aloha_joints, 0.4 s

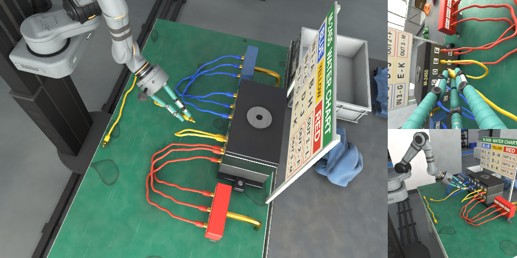R joints -42 77 37 140 0 -60 -133, 608 -117 196, 77 -27 -58, -57 -72 -41, 21. Torso joints 830. Base. Camera 717 -647 1081, -6 48 -88, 97 23 6
[-0.735, 1.338, 0.638, 2.440, 0.006, -1.041, -2.315, 0.16, 0.830, 0.000, 0.000, 0.000]

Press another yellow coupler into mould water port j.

[-0.599, 1.188, 0.752, 2.281, -0.300, -1.003, -2.274, 0.08, 0.830, 0.000, 0.000, 0.000]
